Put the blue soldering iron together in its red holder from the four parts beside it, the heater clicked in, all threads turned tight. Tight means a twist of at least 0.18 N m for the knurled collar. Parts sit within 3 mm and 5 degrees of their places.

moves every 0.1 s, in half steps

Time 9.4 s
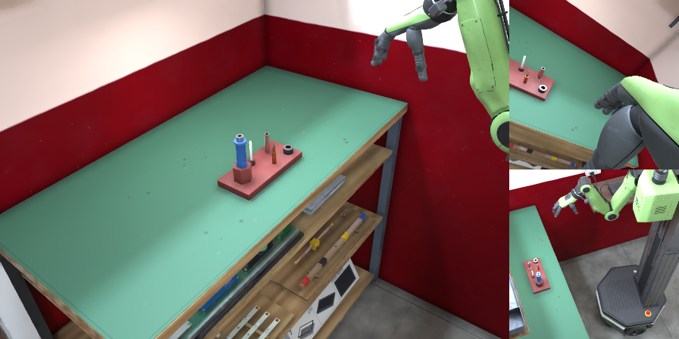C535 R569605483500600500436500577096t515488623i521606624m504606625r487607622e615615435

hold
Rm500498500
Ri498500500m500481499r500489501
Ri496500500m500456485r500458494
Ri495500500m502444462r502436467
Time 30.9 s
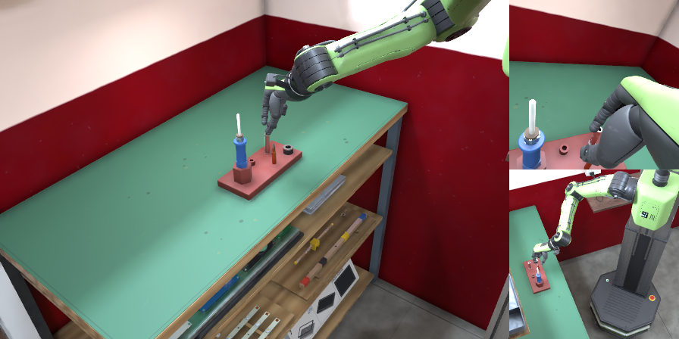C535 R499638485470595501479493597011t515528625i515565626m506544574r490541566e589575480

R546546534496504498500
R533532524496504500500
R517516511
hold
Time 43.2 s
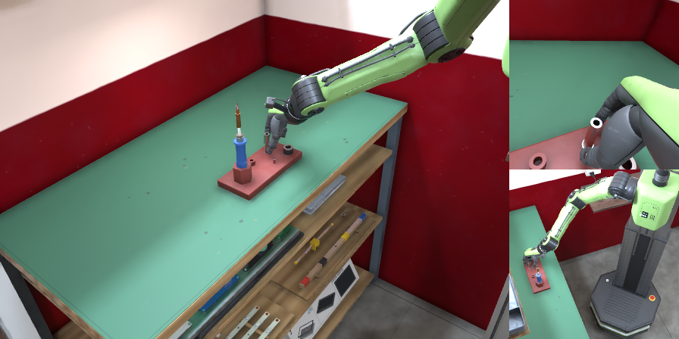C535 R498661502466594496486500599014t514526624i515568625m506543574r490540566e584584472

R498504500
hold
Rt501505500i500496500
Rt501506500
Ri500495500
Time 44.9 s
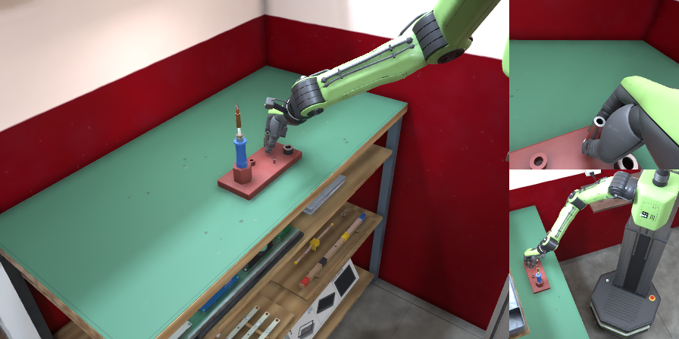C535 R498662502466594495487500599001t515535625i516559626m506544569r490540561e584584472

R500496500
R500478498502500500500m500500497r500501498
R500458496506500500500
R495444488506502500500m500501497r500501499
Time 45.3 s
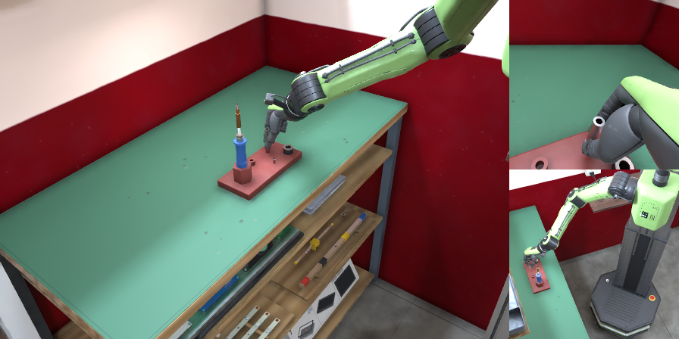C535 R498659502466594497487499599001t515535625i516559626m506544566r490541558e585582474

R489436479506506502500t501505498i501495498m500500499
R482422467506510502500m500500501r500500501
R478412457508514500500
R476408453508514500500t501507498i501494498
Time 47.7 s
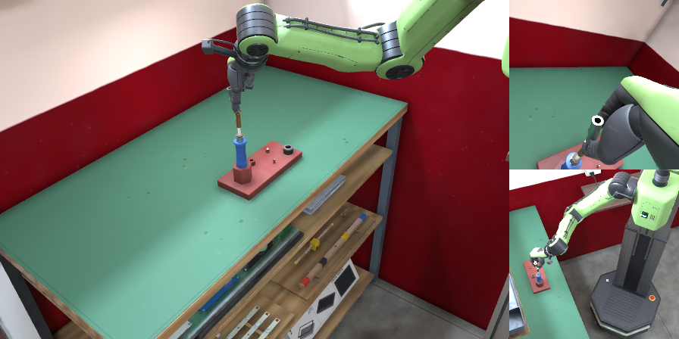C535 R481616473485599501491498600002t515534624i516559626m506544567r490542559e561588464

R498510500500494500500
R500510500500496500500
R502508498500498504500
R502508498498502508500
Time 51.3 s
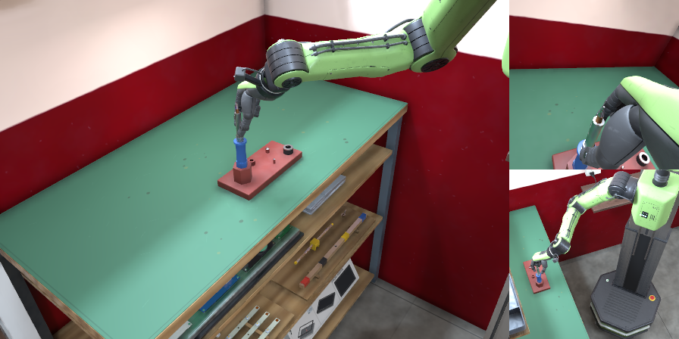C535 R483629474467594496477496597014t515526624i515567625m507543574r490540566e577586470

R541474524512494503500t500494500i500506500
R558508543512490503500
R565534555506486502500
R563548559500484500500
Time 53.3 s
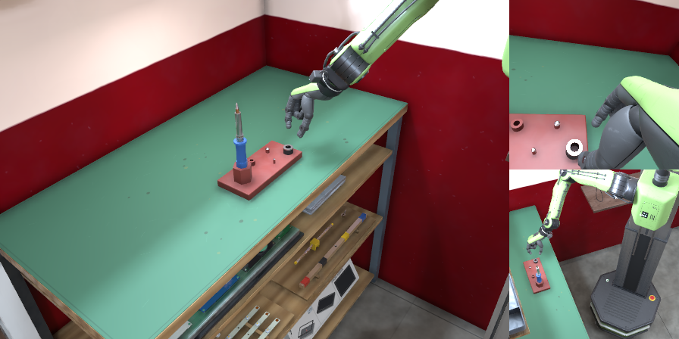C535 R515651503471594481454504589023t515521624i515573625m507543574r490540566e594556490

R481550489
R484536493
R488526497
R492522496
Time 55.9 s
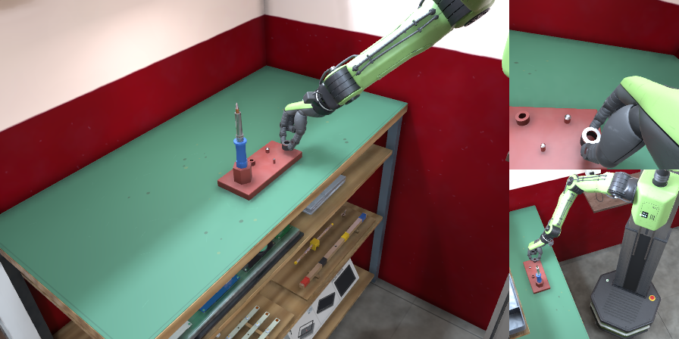C535 R511659501469594485454500589009t515531624i516566625m507543566r490541558e595569483

R485444481502512500500
R472432469506518502500m500501498r500501498
R464422460510524503500
R460418456512528505500
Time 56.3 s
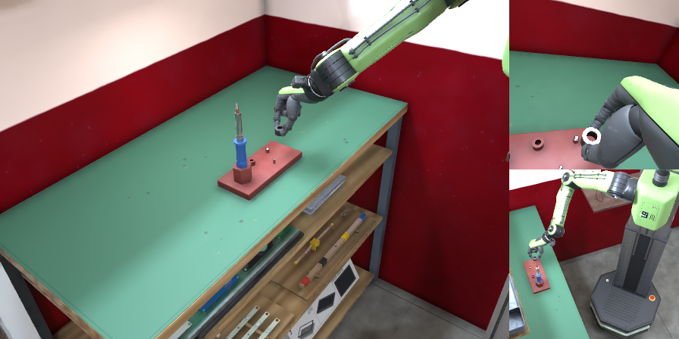C535 R505644495466594493467495594009t515531624i515566625m507544563r490542556e592562488

R460418456512528503500
R458420456510528501500
R458418458506528502500
R458418460502528500500
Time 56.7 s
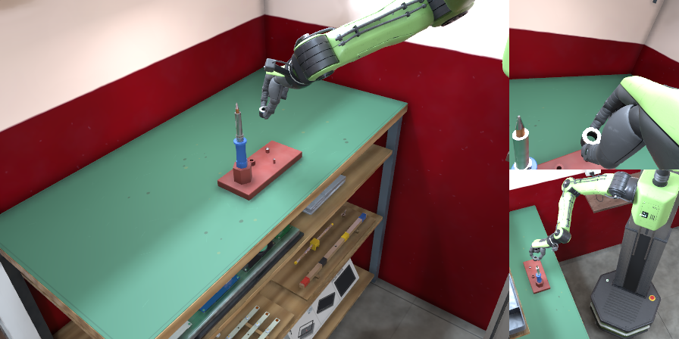C535 R496626486464593508488487598009t515531624i515566625m507544563r490542556e585571483

R456420460498526500500
R454432460490526501500
R454448460484526501500
R462474466484518501500
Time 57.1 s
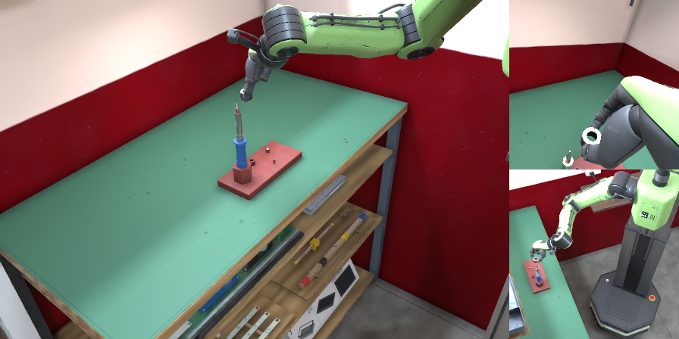C535 R486611477466594509508494599009t515531624i515566625m507544563r490542556e569583472

R471494475486512501500
R485502487492506500500
hold
hold
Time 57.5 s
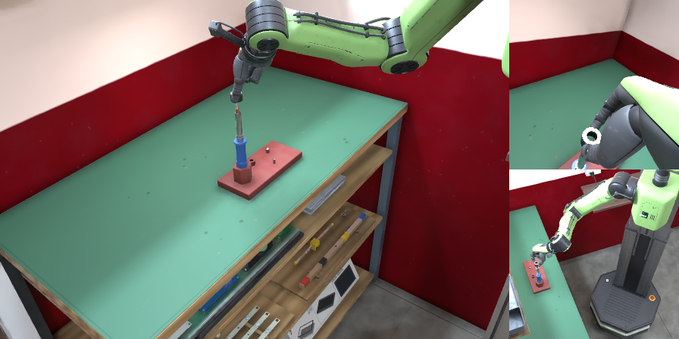C535 R482610474466594504513500599009t515531624i515566625m507544563r490542556e563586467

hold
R498512500502488498500
R498524498504476496500
R500532498506470496500
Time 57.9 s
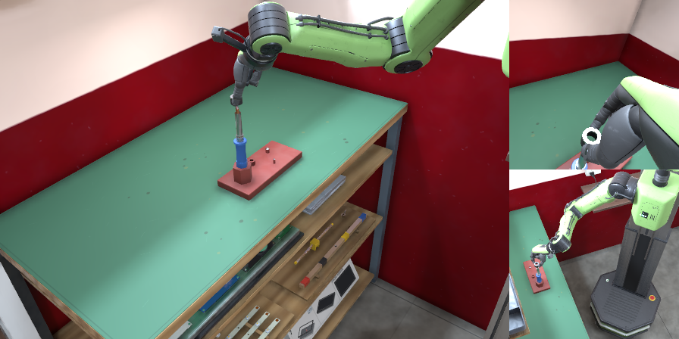C535 R482613474468595503505498600009t515531624i515566625m507544563r490542556e566586468

R500532500508466496500
R500524500510464494500
R500514498512464493500
R500508496512464495500
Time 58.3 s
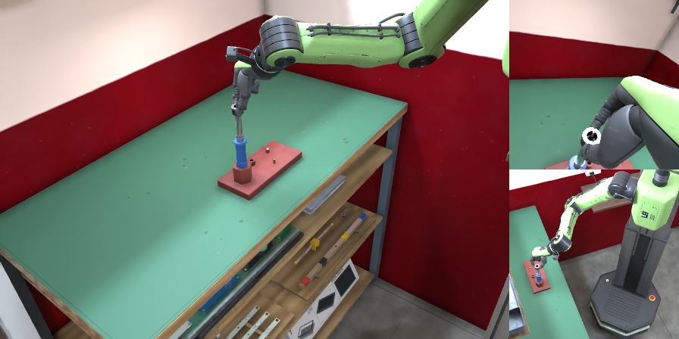C535 R482618474471596502478491597009t515531624i515566625m507544563r490542556e572585471

R500508496512466497500
R500508500508476498500
R500508502504488500500
R500506504
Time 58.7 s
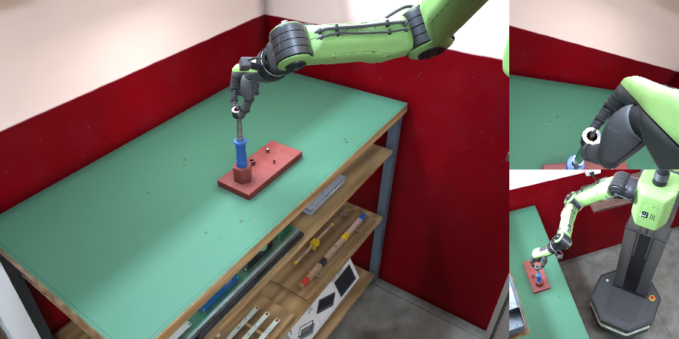C535 R482620474473596503461486591009t515531624i515566625m507544563r490542556e576582474

R500506504
R500506502
R500506502498502500500
R500506502496510500500
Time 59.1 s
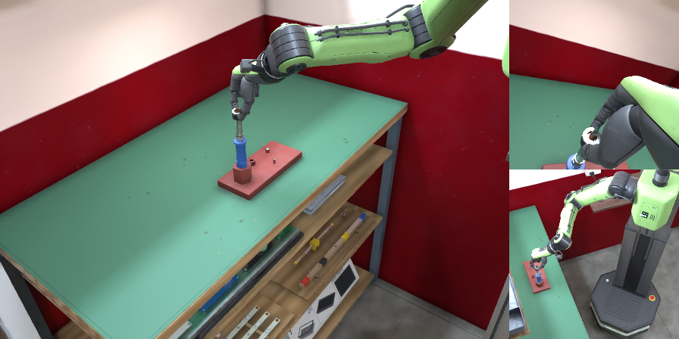C535 R482621474472596503460486591009t515530624i515565625m507544563r490542556e577582474

R500504502492518502500
R500504500490522502500
R500506500492518502500
R502504500496510502500
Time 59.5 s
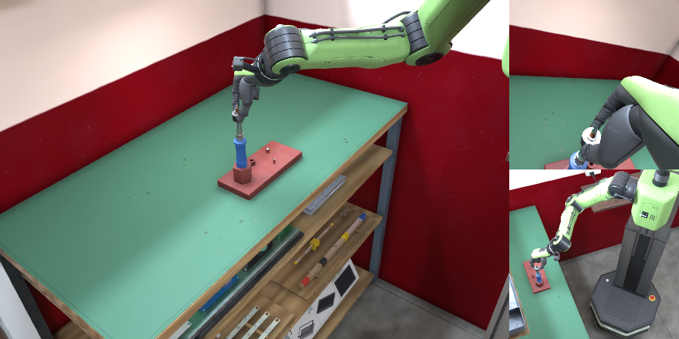C535 R482623474471596501474491596009t515530624i515565625m507544563r490542556e575585471

R502500500
hold
hold
hold
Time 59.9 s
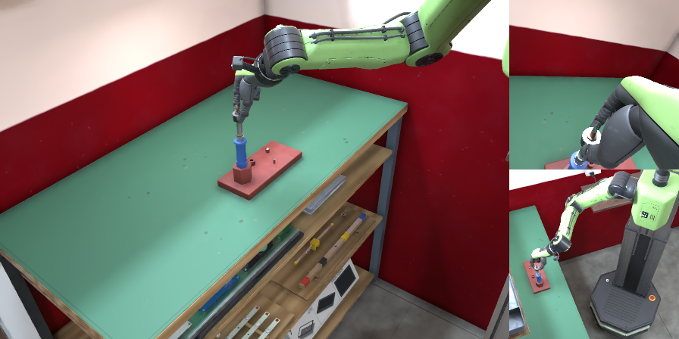C535 R483623475471596500475492597009t515530624i515565625m507544563r490542556e575585471

hold
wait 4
R498508496494508502500
R498518496490516502500
R500524496488516505500
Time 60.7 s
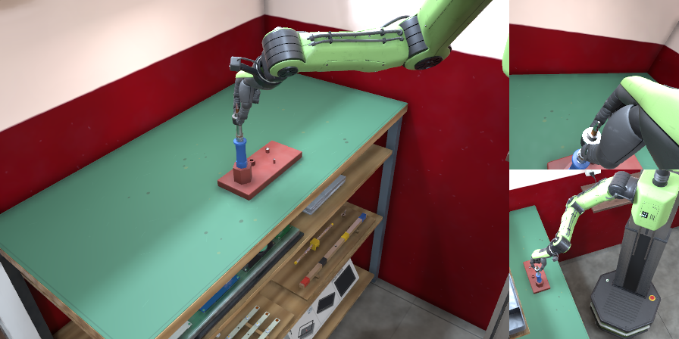C535 R482625474469595499481495598009t515530624i515565625m507544563r490542556e574586469

R500528496490514504500
R502532498494502502500
R500532500498492502500
R500526500500490502500
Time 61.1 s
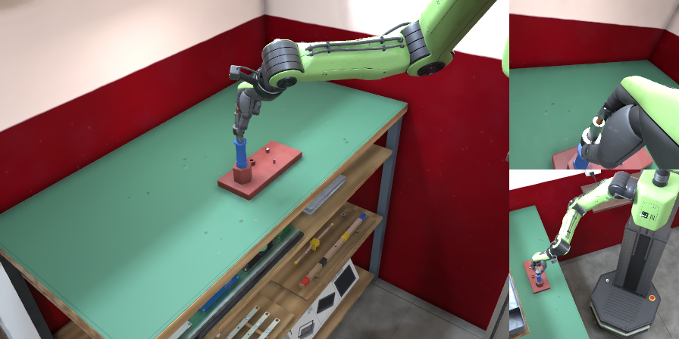C535 R482631474467594495484500599009t514530624i515566625m507544563r490542556e575588467

R500516498500492500500
R500508498
hold
hold
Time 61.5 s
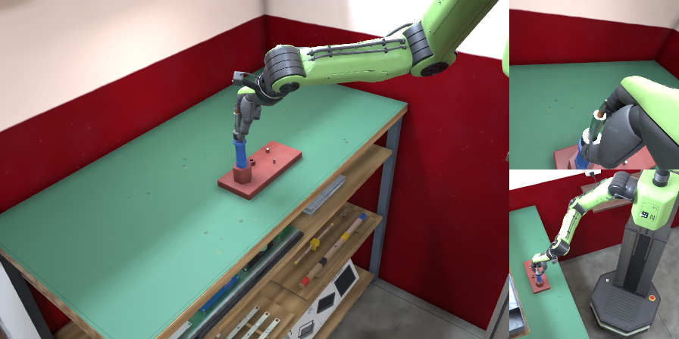C535 R482634473467594493480500598009t514530624i515565625m507544563r490542556e576588467

Ri502488497r500501500
Rt501506499i501495500m500499503r500501501
Rt501492502i501509502m499499523r500494510
Rt500474503i504529502m497521552r499502544
Rt498461499i505536499m497555557r498534564
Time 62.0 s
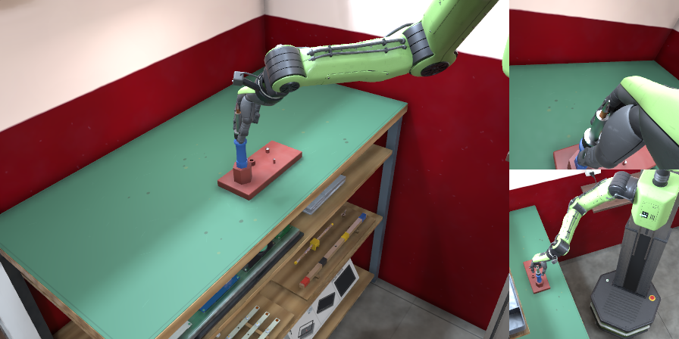C535 R482634473467594493480500598021t515523626i516576628m506542587r491536569e576588467

Rt500466497i505528497m497556539r495564554
Rt501479496i503514497m500541515r497564524
Ri501506498m501519500r501531503
Rm501511499r501514498
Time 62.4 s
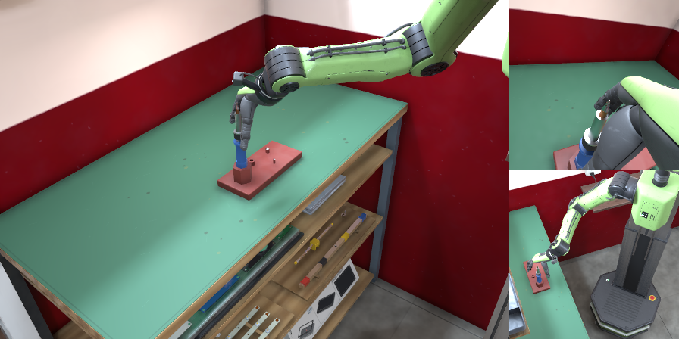C535 R482634473467594493480500598096t515488623i521605624m504601625r487601623e576588467

Rr501506499
hold
R500500500502500494500t500511501i500489501m500491500r500494499
R496502502505498478500t500517501i500484501m500488500r500489500
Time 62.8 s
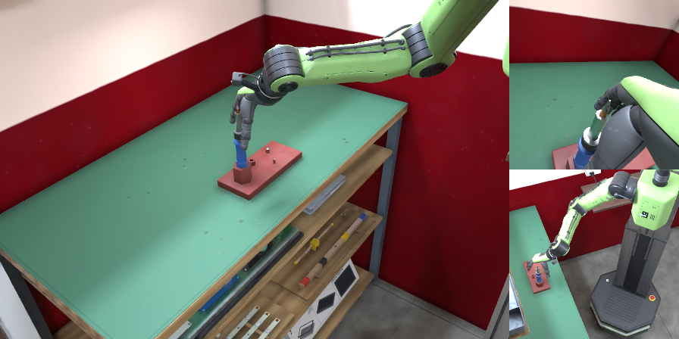C535 R482634473469595494480500598096t515490623i521604625m504605625r488605622e576589467

R494502502508492466500i500485501m500488500r500489500
R492500500510480463500t500513500i500488500m500488500r500489500
R494500498510468465500t500514500i500487500m500488500r500489500
R496498498512460467500t500515500i500488500m500488500r500489500
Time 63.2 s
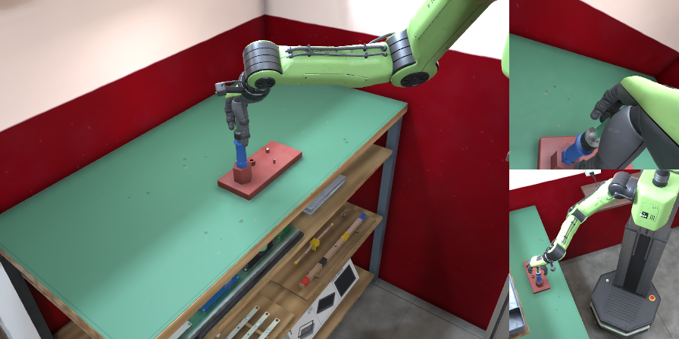C535 R482634474498600500462500593057t515512624i521582625m504586625r488588622e567591462

R496498498513452473500t500513500i500488500m500488500r500488500
R496500496515446477500t500510500i500490500m500488500r500488500
R498500494517444477500t500501500i500495500m500489500r500488500
R498500494519442481500t500501500i500496500m500495500r500495500
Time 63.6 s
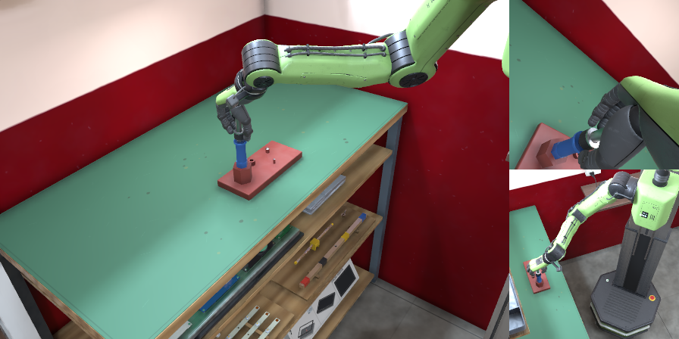C535 R482634474514598514429500570035t515521624i521571625m504572625r488573622e566591462

R498502494521438483500t500498500i500499500m499500500r500495500
R500502492523436485500t500505499i500496499m500501499
R502502492523436489500t500503500i500499500m500498500
R504502494526436491500t500503500i500498500m500498500
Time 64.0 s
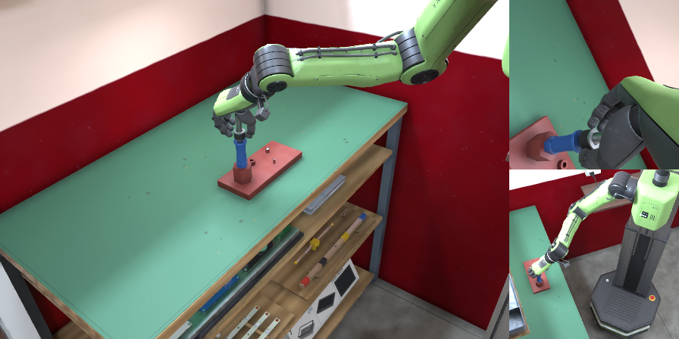C535 R482634473512593535406500534031t515524624i521568625m504572625r488570622e571591463

R504502494528438495500t500499501i500501501m500500501
R504504494528438497500t500499500m500499500
R506504494526440501500
R508504494526442505500
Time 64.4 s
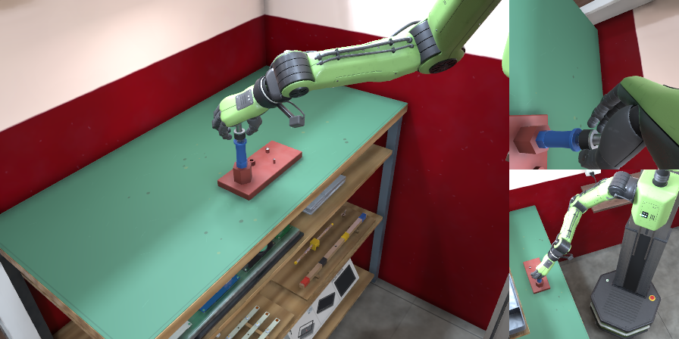C535 R482634473489581557402500482031t515523624i521569626m504570625r488570622e580587468

R508504496524444507500
R508506498522446509500t500501500
R508506498518448509500
R508504500516450509500
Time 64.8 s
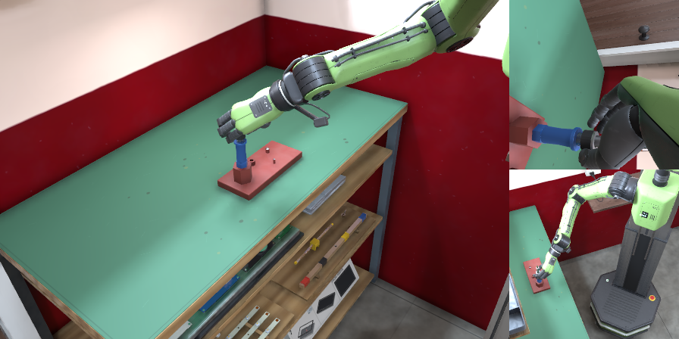C535 R482635473463571560415500448031t515524624i521569626m504570625r488570622e588580475

R508502502515454511500
R508502502511458511500
R506502502508468510500
R504502502504484506500
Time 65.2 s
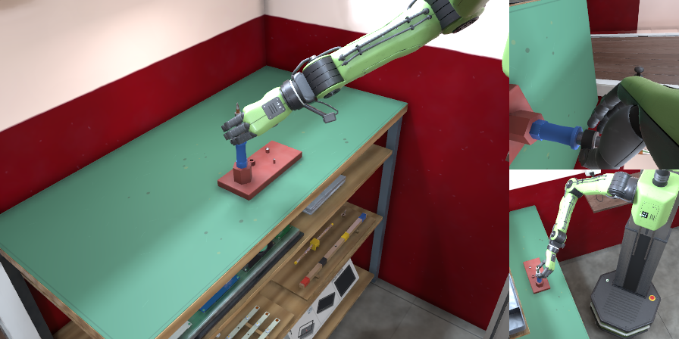C535 R483635473440562551435500424030t515524624i521569626m504570625r488570622e591573481

R500500500
R500498498500500500500
hold
Rt500504500i500493499m500495500r500494500
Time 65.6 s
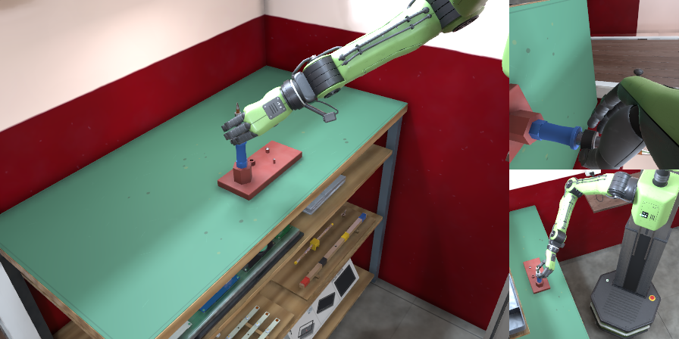C535 R483635473439561550436500423030t515524624i521569626m504570625r488570622e591572481

hold
Rt500504500r500494500
Rt500499500i501500500m500495500r500494500
Ri500501500m500495500r500494500
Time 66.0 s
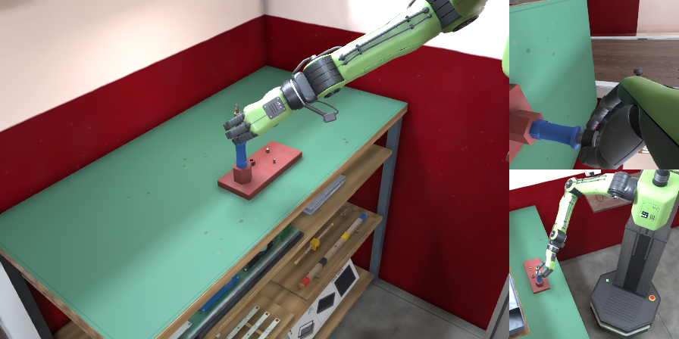C535 R483635473439561550436500423023t515526624i521565625m504563625r488562622e591572481

Rm500495500r500494500
Rt500503500i500499500m500500499r500498500
Rt500510498i500496499m500500499
Rt501511498i500495499
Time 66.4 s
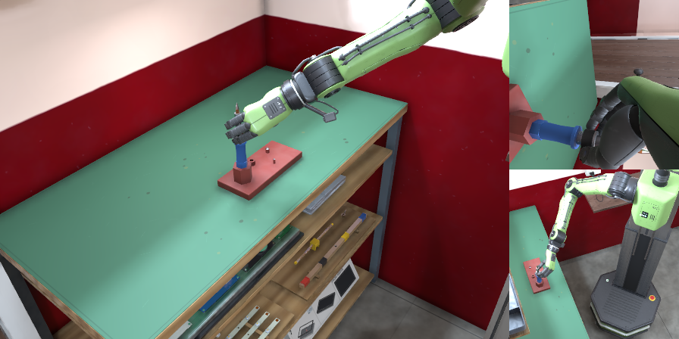C535 R483635473439561550436500423021t515527624i521564625m504563625r488559622e591572481

Rm500497499
R498500498498510498500t501509498i500494499m500496499
R494498498490536491500t501511497i500493498m500495498
R492494496481560485500
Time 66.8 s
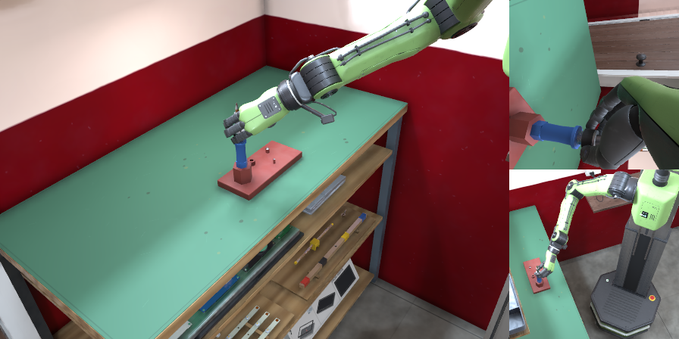C535 R483635473452567557423500436020t515528624i521563625m504562625r487559622e590575480

R490494497475574483500t501513497i499493498
R488494501469582486500t501514496i499492497
R488494503461588490500t502516495i499490497m501496499
R488494505458594496500
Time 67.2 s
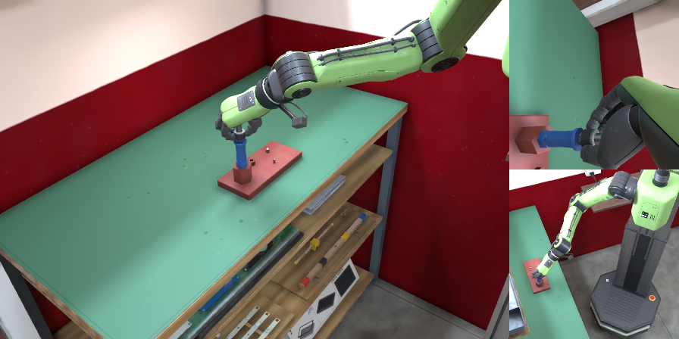C535 R482635473496585553400499494019t515529624i521564625m504562625r487559622e581587469

R490492508456598502500t502517495i500489497m500494499r500498499
R495492510458598510500
R499494510463596518500
R501494510467594524500
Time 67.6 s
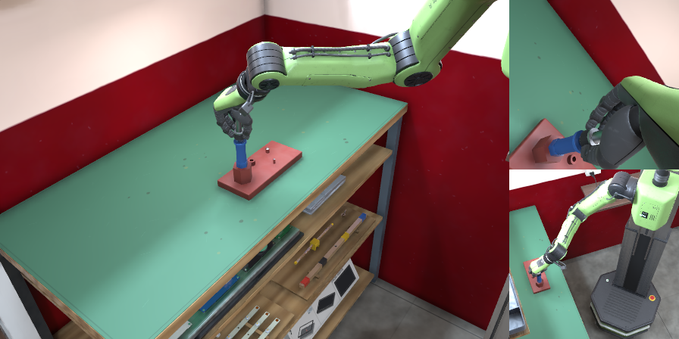C535 R482635473514597518422500563018t515529624i522563625m503562625r487557621e569591462

R504496508471590529500
R506496506478580533500t501510498i499493498m501496499
R508498506482568537500t500501500i500499500m500499500
R506498504489542527500t500499500i500501500m500501500r500501500
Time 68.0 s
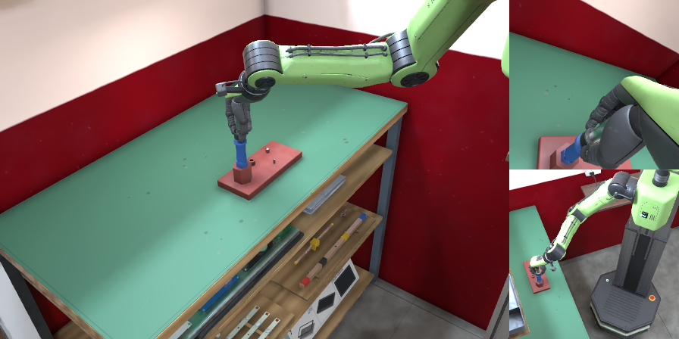C535 R482634474496600499464500593019t515529624i522563625m504562625r487557621e567591462

R500498500502494496500t500498500i500503500m500503500r500503500
R494500498513454471500t500497500i500504500m500504500r500505500
R492500494518432465500t500496500i500505500m500507500r500508500
R494502492524420467500t500497500r500510500
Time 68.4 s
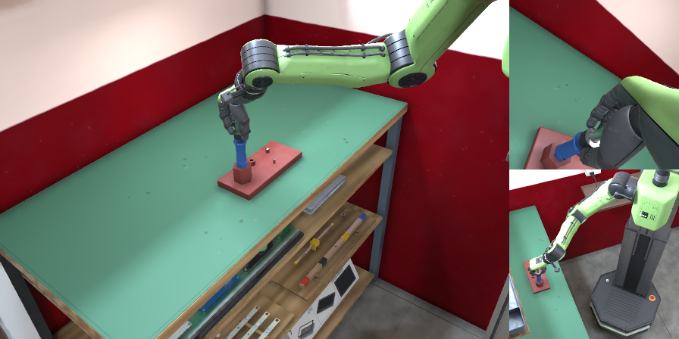C535 R482634474509599507442500582026t515526624i522568626m503566625r487562621e566591462

R498502492529410473500i499502500r500508500
R502502492535406478500
R503502490539404484500m501500500
R505504490544402490500t501506500i500494500m501494500r500496500
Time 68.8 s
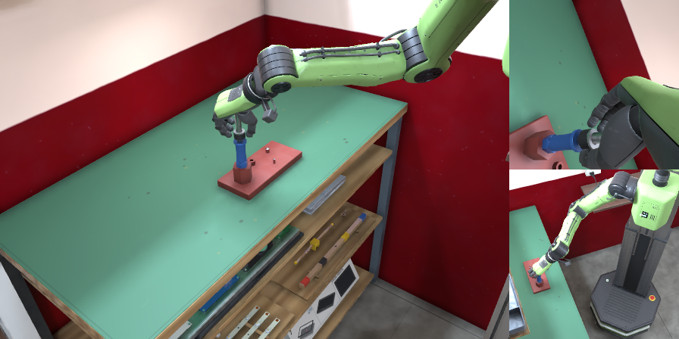C535 R482634473506589545401499515031t514524624i521570626m504570626r487570621e573590464

R509506490544404498500t501505500
R512506491542406506500i500494500
R512506495537412512500t500499500i500494500m500494500r500496500
R512508499529418515500i500499500m500495500r500496500
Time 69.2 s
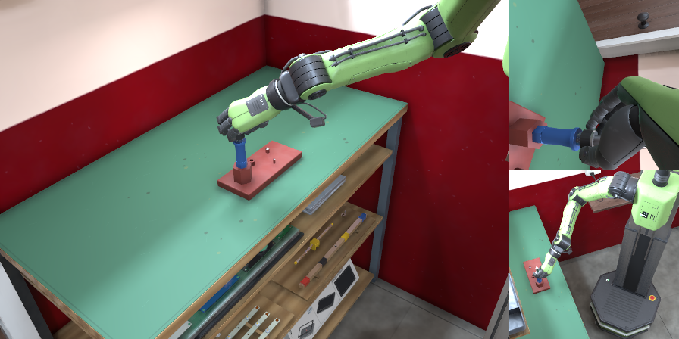C535 R482634472464571560414500449022t516526625i521563626m504563626r487564621e587582474

R512508503523426517500t499502499i500497499m500499499r500495500
R508504504513452511500t500511498i500495498m500500499r500494500
R500500500498506498500t501518495i499491497m500499498
R492498498483552487500t501520494i499489496m500496498
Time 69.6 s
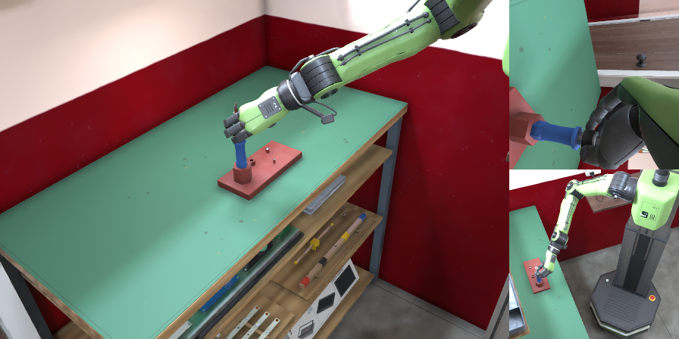C535 R483635473448565555428500431020t515528624i521563626m504563625r487558621e590575480

R488496497475574483500t502518495i499488496m500495498
R488494501469584486500m500494498
R488494505461590490500
R488494507458594496500
